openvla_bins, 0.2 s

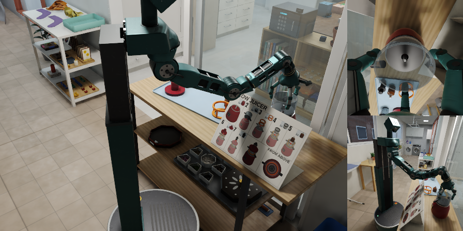R 552 -78 1620, 0 83 56, -90 25 -36, 112, tips 0 -66 153, 56 32 152, -55 32 152. Base. Camera 1060, 0 -83 -56

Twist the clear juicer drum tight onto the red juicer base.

128 132 131 128 128 128 168 128 128 128 128 128 128 128 128 128 128 128 128
